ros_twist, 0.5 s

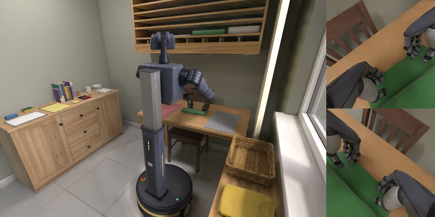R 663 -64 60, -22 13 -97, 94 30 -18, 16, tips 15 31 125, 21 62 125, 4 62 125, -12 62 122, -27 64 109. L 653 79 61, -19 -18 -97, -98 8 17, 15, tips 15 -32 124, 21 -62 125, 4 -62 125, -12 -63 122, -28 -65 109. Base. Camera -924 -710 788, 74 55 -39, 59 -81 -3

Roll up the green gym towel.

right_twist: {linear: {x: -0.016, y: 0.001, z: -0.002}, angular: {x: 0.02, y: -0.14, z: 0.00}}
right_gripper: {position: 0.054}
right_thumb: {thumb_x: 0.000, thumb_y: -0.033, thumb_z: 0.000}
right_index: {index_x: 0.000, index_y: 0.039, index_z: 0.000}
right_middle: {middle_x: 0.000, middle_y: 0.050, middle_z: -0.003}
right_ring: {ring_x: 0.000, ring_y: 0.045, ring_z: -0.002}
right_little: {little_x: -0.001, little_y: 0.033, little_z: 0.000}
left_twist: {linear: {x: -0.015, y: -0.004, z: -0.001}, angular: {x: 0.01, y: -0.12, z: 0.00}}
left_gripper: {position: 0.053}
left_thumb: {thumb_x: 0.000, thumb_y: 0.036, thumb_z: 0.000}
left_index: {index_x: 0.000, index_y: -0.034, index_z: 0.001}
left_middle: {middle_x: 0.002, middle_y: -0.051, middle_z: -0.003}
left_ring: {ring_x: 0.000, ring_y: -0.042, ring_z: -0.001}
left_little: {little_x: 0.000, little_y: -0.037, little_z: 0.000}
cmd_vel: {linear: {x: 0.000, y: 0.000}, angular: {z: 0.000}}
